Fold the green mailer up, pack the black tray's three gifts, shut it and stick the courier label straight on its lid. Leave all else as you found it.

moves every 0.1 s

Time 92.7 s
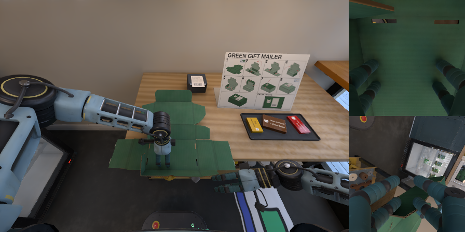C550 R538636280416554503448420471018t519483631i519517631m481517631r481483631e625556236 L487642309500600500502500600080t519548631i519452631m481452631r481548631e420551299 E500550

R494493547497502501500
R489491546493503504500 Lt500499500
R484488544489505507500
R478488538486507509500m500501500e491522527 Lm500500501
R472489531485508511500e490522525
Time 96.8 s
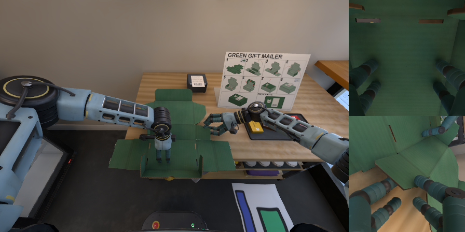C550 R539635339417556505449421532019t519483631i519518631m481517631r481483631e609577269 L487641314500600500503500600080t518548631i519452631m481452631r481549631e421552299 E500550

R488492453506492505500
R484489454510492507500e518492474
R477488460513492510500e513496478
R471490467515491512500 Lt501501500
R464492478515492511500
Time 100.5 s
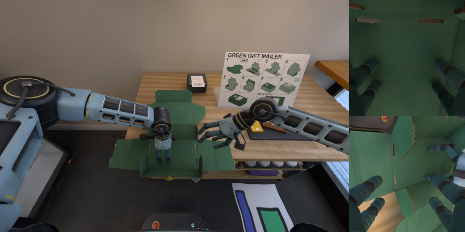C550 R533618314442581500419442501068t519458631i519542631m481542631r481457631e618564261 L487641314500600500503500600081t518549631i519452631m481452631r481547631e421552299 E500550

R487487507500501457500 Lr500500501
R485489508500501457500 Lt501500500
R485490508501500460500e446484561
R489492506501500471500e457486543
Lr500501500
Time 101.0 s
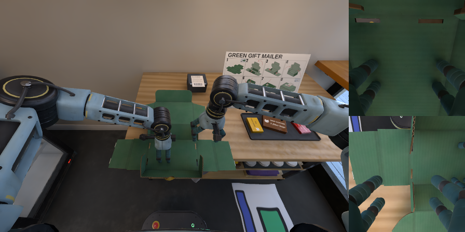C550 R529614317497600499400497502068t519458631i519542631m481542631r481458631e601560284 L488641314501600500503500600081t519549631i519451631m481452631r481547631e421552299 E500550

Li500503501
R500499500501500498500
hold
Lt500499500
Lt500499501
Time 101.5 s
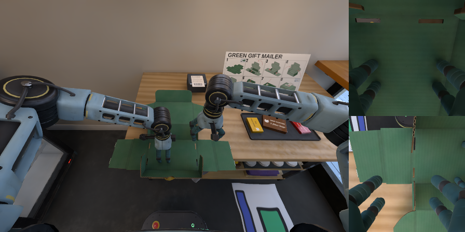C550 R529613317500600500400500502068t519458631i519542631m481542631r481458631e598559286 L488641314500600500503500600081t519549631i519452631m481452631r481547631e421552299 E500550

R499506501
R497517502 Li500503501
R495526504 Lt500498501r500502501
R494531505
R494532505
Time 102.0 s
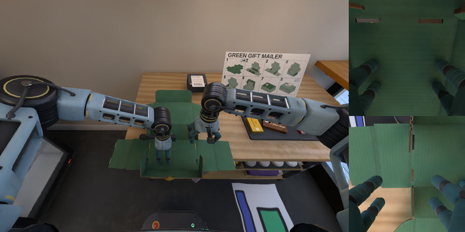C550 R527622318500600500400500502068t519458631i519542631m481542631r481458631e597562287 L488641314500600500503500600081t519549631i519452631m481452631r481547631e421552299 E500550

R494532505500500500500
R495526504
R497516502
Lt500497500
hold
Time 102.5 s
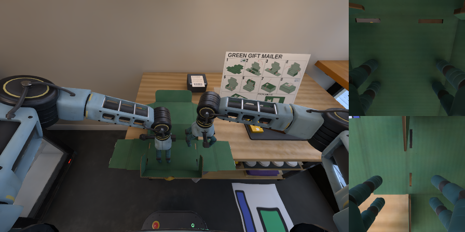C550 R526630320500600500400500502068t519458631i519542631m481542631r481458631e594566288 L488641314500600500503500600080t519548631i519452631m481452631r481547632e421552299 E500550

Lr500503500
hold
Rm500492500r500508500
Rm500490501r500510501 Li500504501
Rm500488500r500512500
Rm500489500r500511500 Lt499498499r500503499
Rm500489499r500511499
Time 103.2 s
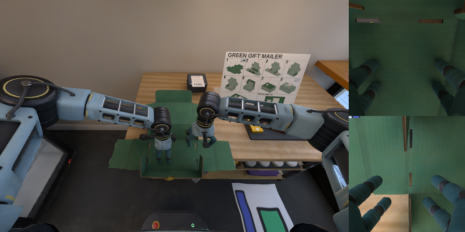C550 R526630320500600500400500502068t519458631i519542631m481531631r481469631e594566288 L488641314500600500503500600080t519548631i519452631m481452631r481547631e421552299 E500550

Rm500490499r500510499 Lr500504499
Rm500490499r500510499 Lt500499500
Rm500491499r500509499 Lt500499501r500504500
Rm500491499r500509499
Rm500491499r500509499
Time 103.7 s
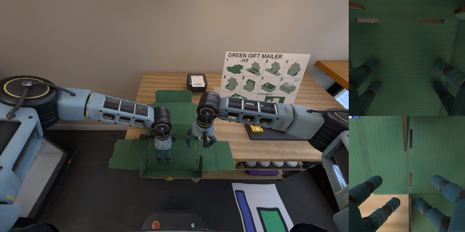C550 R526630320500600500400500502068t519458631i519542631m481517630r481483630e594566288 L488641314500600500503500600079t518547631i519452631m481452631r481549631e421552299 E500550

Rm500491499r500509499 Lr500502501
Rm500491498r500509498 Lr500498501
Rm500491498r500509498 Lt501500501
Rm500492498r500508498 Lr500497500
Rm500490497r500510497 Lr500496500
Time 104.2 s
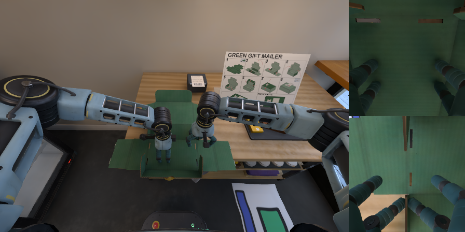C550 R526630320500600500400500502068t519458631i519542631m481508629r481492629e594566288 L488641314500600500503500600079t518547631i519452631m481452631r481550631e421552299 E500550

R499502497499500500500m500489495r500511495 Lr500496500
R498505491497500500500m500488494r500512494
R497508486495500500500 Lt501501500
R495511484494500500500
R493514484494500500500
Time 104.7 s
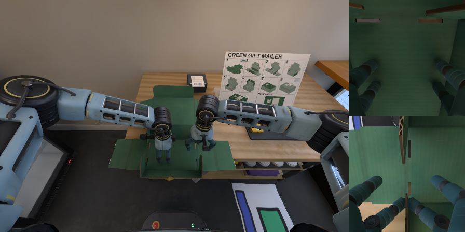C550 R524633315500600495400500502068t519458631i519542631m481507629r481493629e594567288 L488641314500600500503500600079t519547631i519452631m481452631r481548631e421552299 E500550

R491516486494500500500
R490517490495500500500
R490518493495500500500 Lt500502501
R491517496496500500500
R494516498
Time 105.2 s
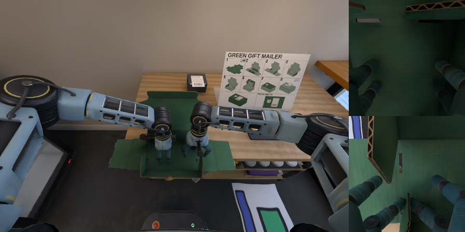C550 R521639312500599488400501502068t519458631i519542631m481507629r481493629e590571289 L488641314500600500503500600079t518548632i519452631m481453631r481547631e421552299 E500550

R497512500 L498506498r500501500
L498501497i500503500m500498500
R500506501 L498495495
Rm500493497r500508497 L498489494m500497500
Rm500490496r500510496 L499487493t500499499i500498500m500499500
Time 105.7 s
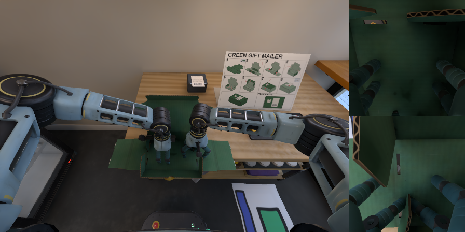C550 R520641311500599488400501502068t519458631i519542631m481507629r481492629e590572289 L487639312500600500502500600078t519549632i519455631m481451631r481548631e420551299 E500550

Rm500490495 Lt500499499i500497500m500501500
Rm500489495r500511495 Lm500501500
Rm500489494
Rr500511494
L500500500
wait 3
L501500500
hold
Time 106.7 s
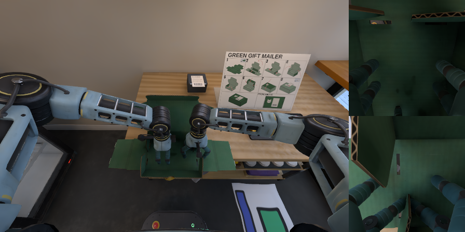C550 R520641311500599488400500502068t519458631i519542631m481507628r481492628e590572289 L487638311500600500502500600080t519548631i519453631m481452631r481548631e420550298 E500550

hold
hold
L496482500497496497500t500494500i500505500m500505500r500494500
L492465499494491494500t500488500i500511500m500511500r500488500
L488458498489484489500t500488500i500511500m500511500r500488500
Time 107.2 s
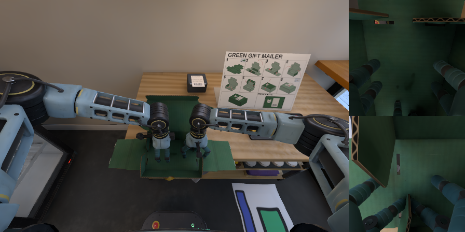C550 R520641311500599488400500502068t519458631i519542631m481507628r481492628e589572289 L486633311503600497498503600070t519543631i519457631m481456631r481543631e416548297 E500550

L487464496484478485500t500488500i500511500m500511500r500488500e459494481
L486469495481475482500t500488500i500512500m500512500r500488500e456502477
L486472495480473481500t500489500i500512500m500512500r500488500
L486474494480472480500t500495500i500505500m500510500r500495500
L487477492480472480500t500496500i500506500r500495500
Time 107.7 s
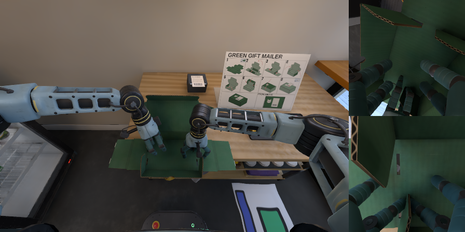C550 R521641311500599488400500502068t519458631i519542631m481507628r481492628e590572289 L481619309531593479468531589037t519526631i519472632m481472631r481527631e398548288 E500550

L489484488480472480500t500497499i500505499m500504499r500495499
L490491484480473481500t500492498i500513497m500511497r500487497
L490497480479473481500t500499500i500501500m500501500r500499500
L491499478479473481500t500502501
L491500478480472480500
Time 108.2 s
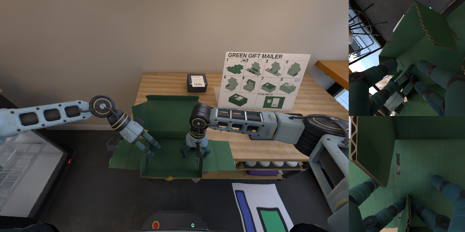C550 R521641311500599488400501502068t519458631i519542631m481506628r481492628e590572289 L478614302565572474451565558028t519522631i519478631m481478631r481522630e383555272 E500550

L491500478480472480500
L491500478480473481500i500499500
L492501477480473481500
L495501475481474481500
L500503470483476480500
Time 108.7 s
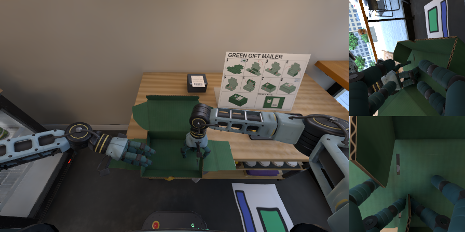C550 R521641311500599488400501502068t519458631i519542631m481506628r481492628e590572289 L475613292589544489458590515032t519524631i519476631m481476631r481524631e373559252 E500550

L513508458488482479500
L528514448494487479500
L541522449499487483500
L548530456501485487500
L554539468501481493500e521566504
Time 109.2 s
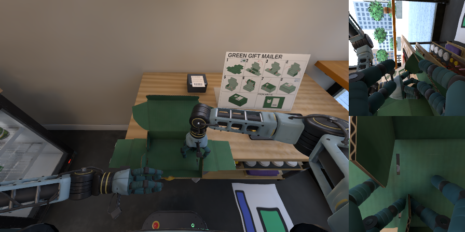C550 R521641311500599488400501502068t519458631i519542631m481506628r481492628e590572289 L487619274598516509484599499032t519524631i519476631m481476631r481524631e373568247 E500550

L556542478500479498500e530578489
L545531494499484501500
L530515510499491502500
L517500523
L511493529
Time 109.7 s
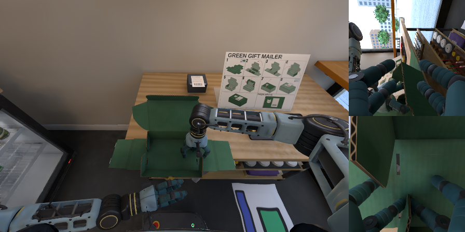C550 R521641312500599488400501502068t519458631i519542631m481506628r481492628e590572289 L503630273595514528487599496032t519524631i519476631m481476631r481524631e383591245 E500550

L507489529
L504487528
L504490527500501502500
L505496525499503503500
L505500518500503503500
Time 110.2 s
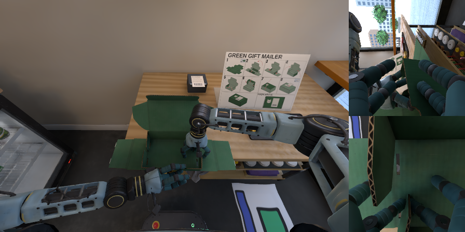C550 R521641312500599488400501502068t519458631i519542631m481506628r481492628e590572289 L506626284595516527485599495032t519524631i519476631m481476631r481524631e385591251 E500550

hold
hold
hold
hold
Rt500514500i500488500m500493499r500506500
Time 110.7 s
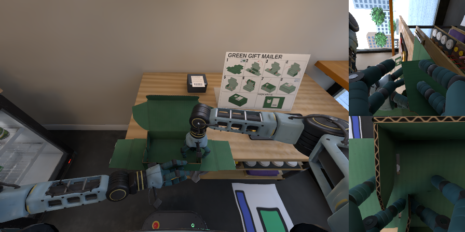C550 R521641312500599488400501502067t519458631i519542631m481506628r481492628e590572289 L506626286595518525483598496032t519524631i519476631m481476631r481523631e385590254 E500550

Rt500515501i500492501m500494500 Lr500501501
Rt500513501i500487499m500495500r500505500
Rt500512501i500487498m500494499r500506500 Lr500502501
Rt500513500i500487498m500492498r500507499 L501500501
Rt500513500i500487498m500491497 Lr500502500
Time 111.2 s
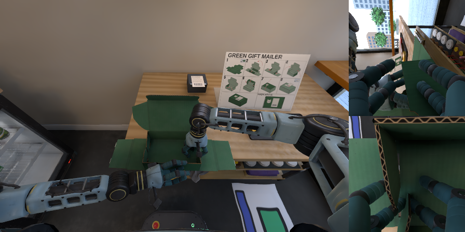C550 R521641312500599489400501502026t519481633i519523630m481507629r481492630e590572289 L506626287595518525483598496032t519524631i519476631m481476631r481524631e385590254 E500550

Rt500514498i500488497m500489495r500510497
Rt500515497i500488496m500488494r500511495
hold
hold
Rt500498500i500489495m500494497r500507497
